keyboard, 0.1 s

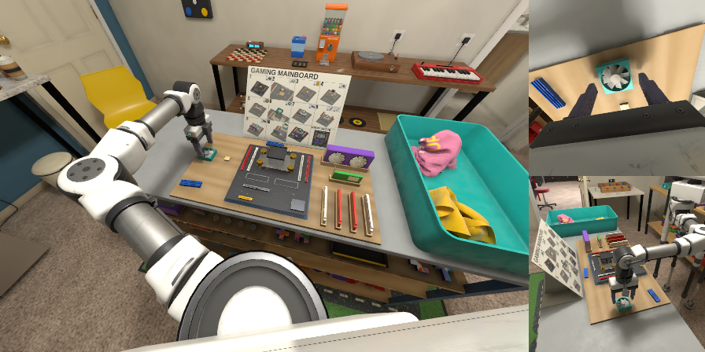R -244 488 554, 0 100 0, 27 0 96, 74. Base. Camera 1369, 0 77 63, 100 0 0

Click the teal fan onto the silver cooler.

> f7
